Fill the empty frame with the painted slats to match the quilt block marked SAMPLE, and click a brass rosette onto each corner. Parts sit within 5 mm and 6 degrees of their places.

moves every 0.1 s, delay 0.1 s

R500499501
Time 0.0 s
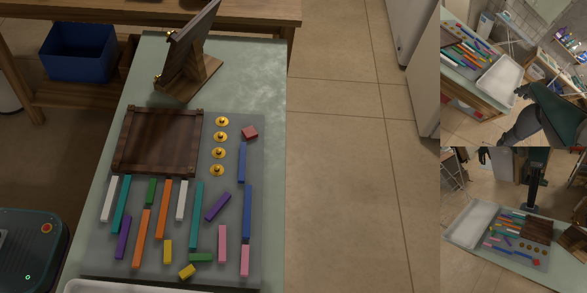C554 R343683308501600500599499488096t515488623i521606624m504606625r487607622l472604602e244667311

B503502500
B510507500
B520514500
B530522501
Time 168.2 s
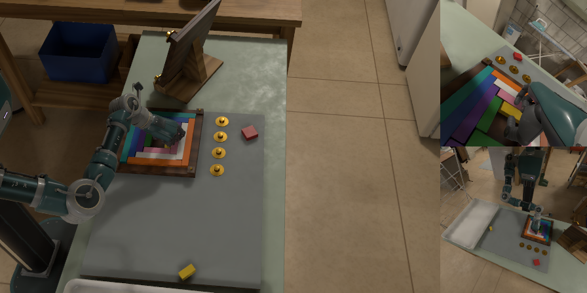C554 R459777460502600507600499493015t517526607i517568609m506544568r490541560l478540554e413728377

Ri500500499r500500502
R498500500r500500501
Rl500500501
R499500500i500499500m500500502r500500502l500500502
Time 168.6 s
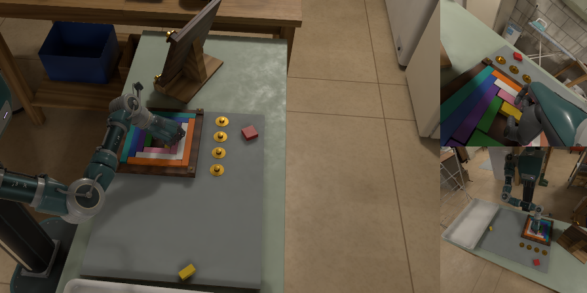C554 R458777461502600507600499493014t518526607i517568608m506543571r490541562l479540557e413728377

Rr500500502
R500499500t499498499i500502500m500500503r500500502
R499493500r500500502l500500501e504495499
R499486498e506492496
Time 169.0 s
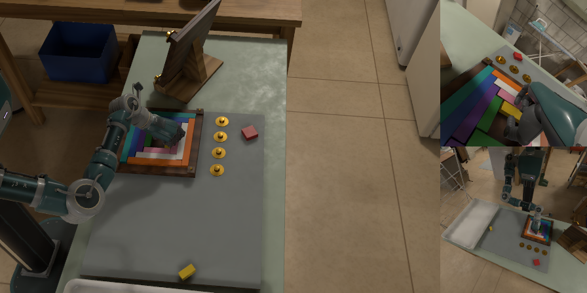C554 R459777460502600507600499493015t517525606i517568608m506543573r490541565l478540558e413728377

R500481485t500499500
R501480469
R502485453
R503491446e497495448
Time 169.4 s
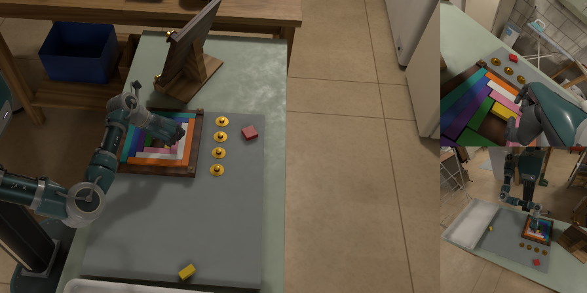C554 R459770453502600507600499493017t517524606i517570608m506543574r490541566l478539559e415725367

R503497443e493495445
R503498444e490494446
R502500444e486494448
R503500444e483492449
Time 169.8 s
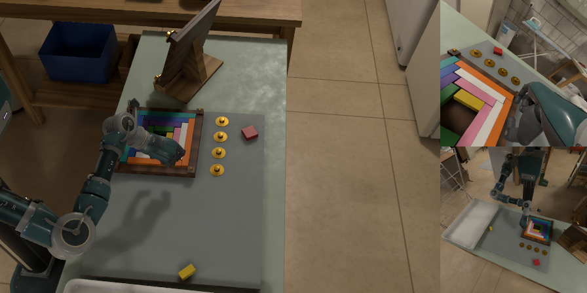C554 R460768430502600507600499493017t517524606i517570608m506543574r490541566l478539559e411723345

R503501444e480491451
R503501445e478489453
R503500445e476488455
R503500445e475486457
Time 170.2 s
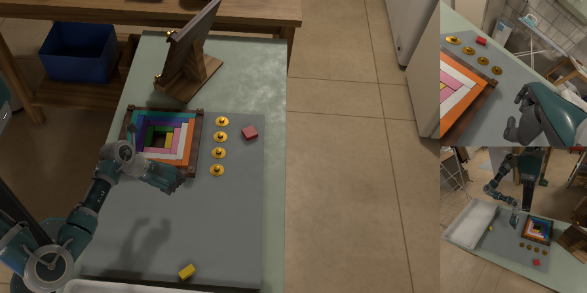C554 R462768406502600507600499493017t517524606i517570608m506543574r490541566l478539559e402719326

R502500450e475487463
R502500456e477487469
R501500468e482489478
R501500477
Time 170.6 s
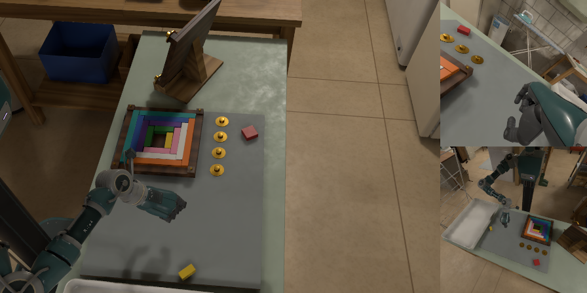C554 R463768386502600507600499493017t517524606i517570608m506543574r490541566l478539559e393714313

R501499489
hold
hold
hold
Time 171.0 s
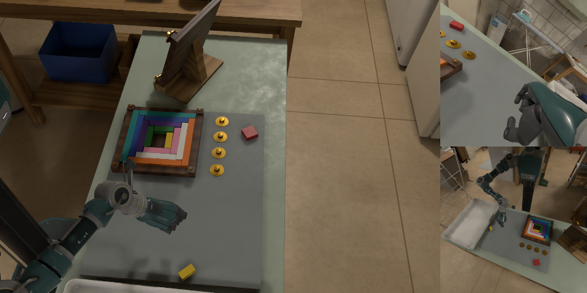C554 R463768382502600507600499493017t517524606i517570608m506543574r490541566l478539559e391713311

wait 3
R499499502
hold
hold
R499500501
B500501500
B500506500
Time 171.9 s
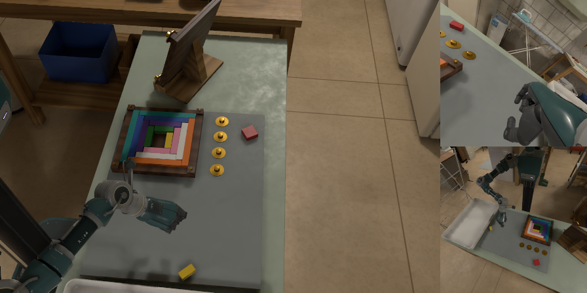C554 R463768382502600507600499493017t517524606i517570608m506543574r490541566l478539559e391713311

B500516500
B499528500
B499540499
B499550499
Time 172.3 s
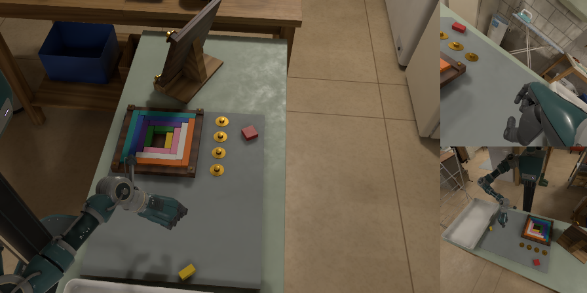C554 R464768389502600507600499493017t517524606i517570608m506543574r490541566l478539559e393713321

B499558499
B498564500
B498569499
B499571499
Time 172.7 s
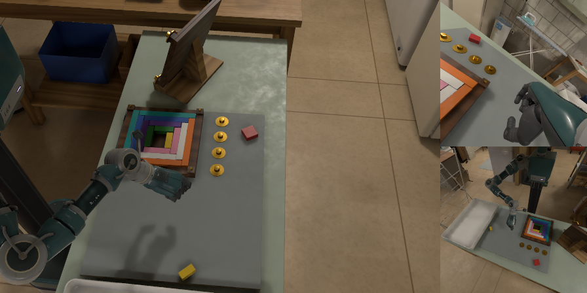C554 R466768413502600507600499493017t517524606i517570608m506543574r490541566l478539559e394713346

B499572499
B499570500
B498566499
B499560499
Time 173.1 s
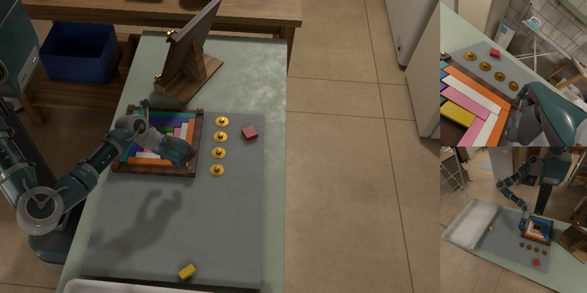C554 R469768442502600507600499493017t517524606i517570608m506543574r490541566l478539559e397713374

B499552499
B499543500
B499533500
B499522500
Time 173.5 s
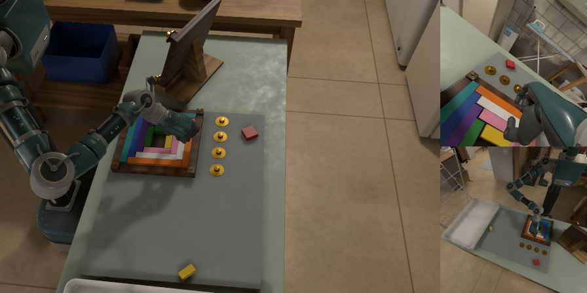C554 R470768462502600507600499493017t517524606i517570608m506543574r490541566l478539559e398713392

B500510499
hold
hold
hold
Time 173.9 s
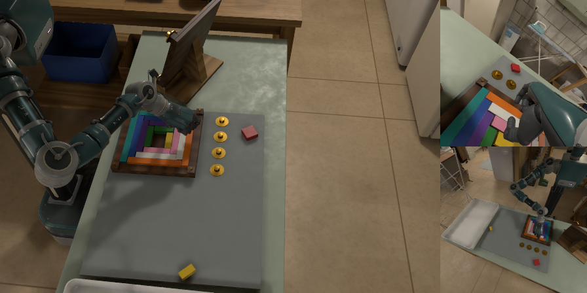C554 R471768465502600507600499493017t517524606i517570608m506543574r490541566l478539559e398713394

hold
hold
R500500490497503500500
R501502476495507500500
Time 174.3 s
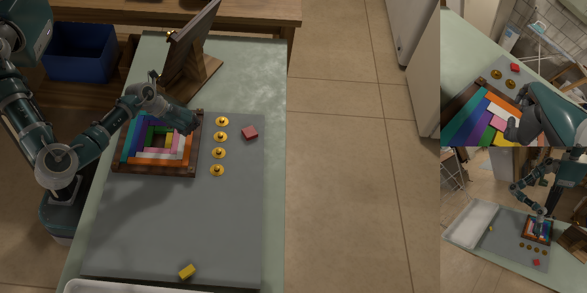C554 R471768465502600507600499492017t517524606i517570608m506543574r490541566l478539559e398713394

R502502461493510501500
R502502453492511501500
R503501446492512502500e488488486
R504501444492512502500e488487486
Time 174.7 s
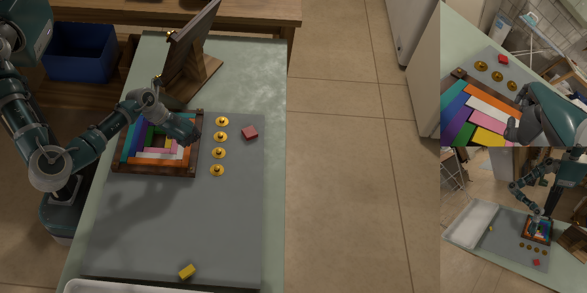C554 R471769448501600497598499479017t517524606i517570608m506543574r490541566l478539559e394710390

R505499442491512502500e489488488
R504499442491512502500e490490490
R504499442491512503500e491491491
R504500442492512504500e493492493
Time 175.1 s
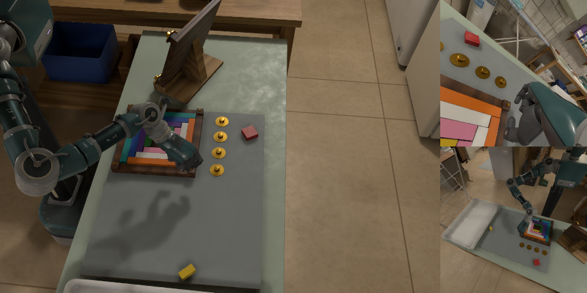C554 R473769424496599486593499463017t517524606i517570608m506543574r490541566l478539559e390706385

R504500443492512504500e495493495
R504500442492513503500e498494497
R504500442492513504500e500494498
R504500442492512505500
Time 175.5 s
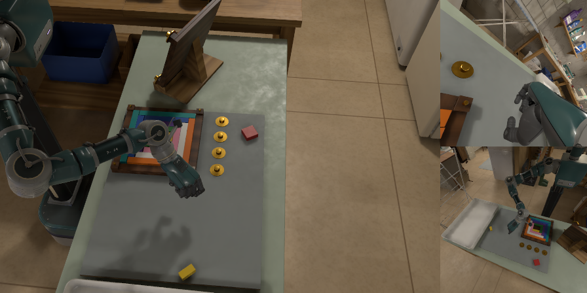C554 R474770399487597477585499447017t517524606i517570608m506543574r490541566l478539559e388703384

R505499442492512505500
R505499442493512505500
R505499442493512505500
R505501443493512505500
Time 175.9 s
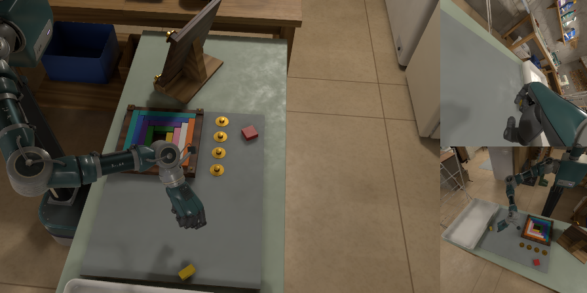C554 R476769375475593472575500434017t517524606i517570608m506543574r490541566l478539559e391702385

R504507448493511505500
R504514454494510505500e525506518
R503518465495509505500
R503517476496507503500
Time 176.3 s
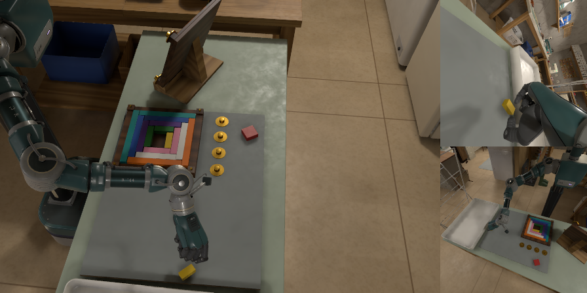C554 R477773354464588469563499423017t517524606i517570608m506543574r490541566l478539559e400705391

R501511489497504502500
hold
hold
hold
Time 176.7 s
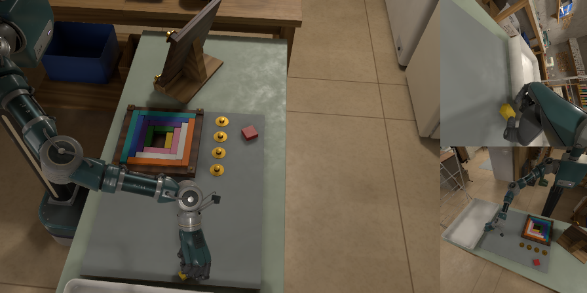C554 R477777349459586469559499419017t517524606i517570608m506543574r490541566l478539559e404706395

hold
R497506501t500505500i500495500
R495511501500499499500
R495509501i500495500
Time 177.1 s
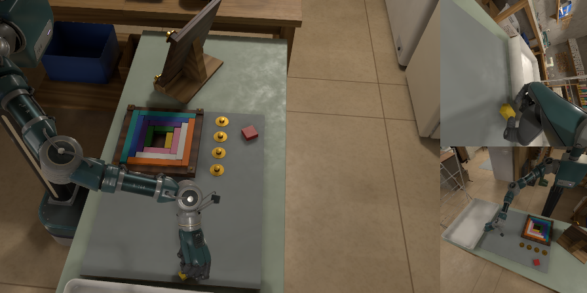C554 R477779349460586469560499420014t517526606i517567608m506543574r490541566l478539559e403707395

Ri501495500
R499499501i501495500
Rt500502500i500497500
Rt500500499i500498498
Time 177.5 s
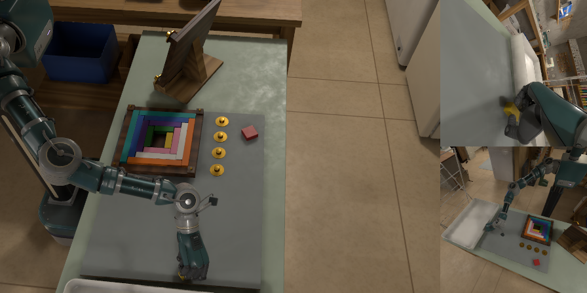C554 R476780349460586469560498420009t517529606i518562608m506543574r490541566l478539559e403708395

Rt501504498i501496497m500500497r500500497l501500498
Rt501507497i501493496
Rm500500497r500500497l501501497
Rt501508497i501491497m500500497r500500497
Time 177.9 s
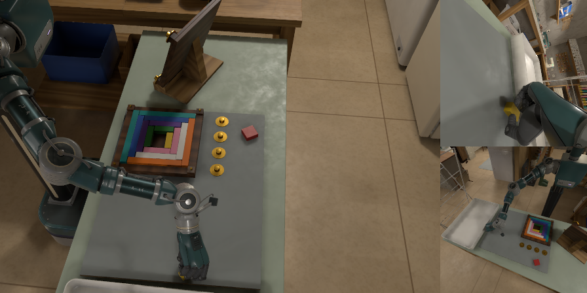C554 R476780349460586469560498420008t517530606i518562607m506543572r490541563l479540557e403708395

Rm500500497l500500498
Rm500500497r500500497l500500498
Rm500500497r500500497l500500498
R498497502
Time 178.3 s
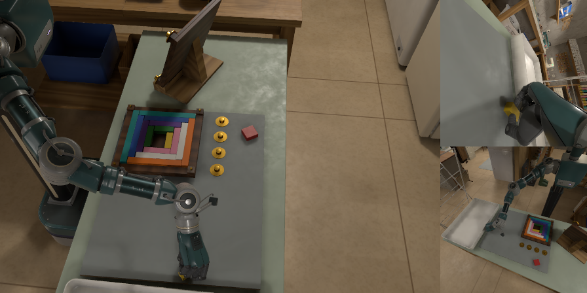C554 R476780349460586469560498420008t517530606i518562608m506543568r490541560l479540555e403708395

R498486501m500500497r500501497l500501498
R498475502500499500500
R497471508500494500500
R494477518500488500500m500501498r499501499l500501498
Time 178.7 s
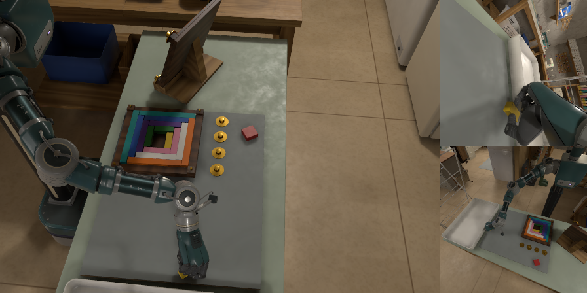C554 R476774349461586468561498421008t518530607i518562608m506543565r490541557l478541552e399704391

R491481525500484500500
R489483531501482500500
R489488534501481500500e474488483
R489493534501480499500
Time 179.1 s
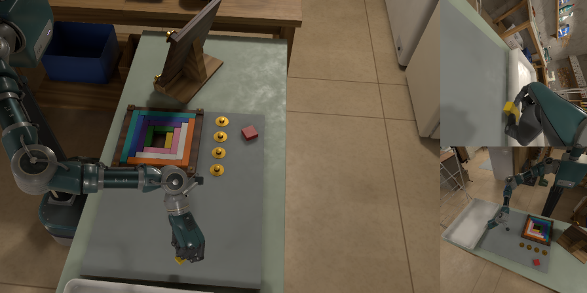C554 R474767359470587460577498437008t518530607i518562608m506544563r490542556l478542551e388700383

R489497533502480500500
R489499533502480500500
R489500534502480500500
R489500534501480500500
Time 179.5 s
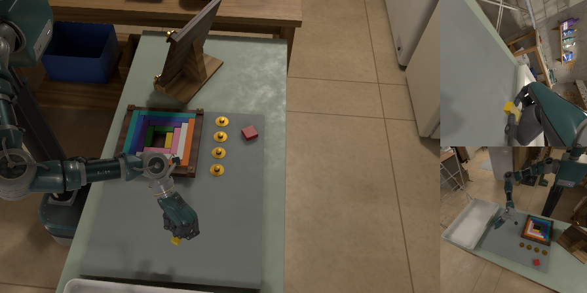C554 R470766372482587455592499461008t518530607i518562608m506544563r490542556l478542551e380697378

R489500533501480500500
R489499532501480500500
R489499532502480500500
R489499533502480500500
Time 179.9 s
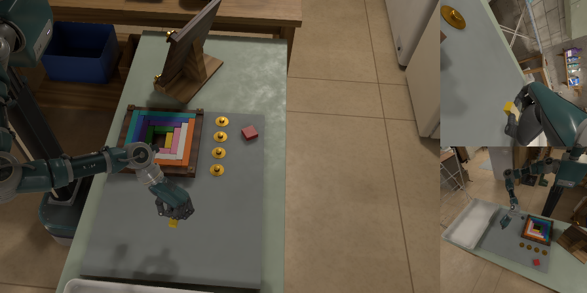C554 R467766385495588452599499488008t518530607i518562608m506544563r490542556l478542551e373696376

R489500533501481500500
R489499532501481500500
R489499532502480501500
R489499532502480501500e493492497
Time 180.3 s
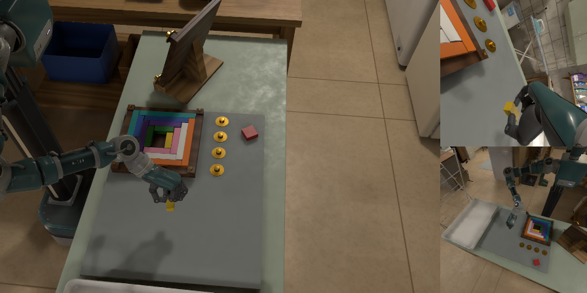C554 R463766398508589454599499515008t518530607i518562608m506544563r490542556l478542551e369694375

R490500532501480501500
R490499532501480500500
R490500532501480500500
R489499532501480501500
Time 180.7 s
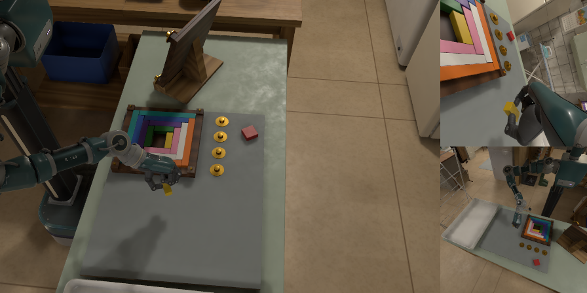C554 R460766411519589459591500542008t518530607i518562608m506544563r490542556l478542551e367692374

R490499532501480501500
R490499531502480501500
R490500531502480501500
R490499531501480501500
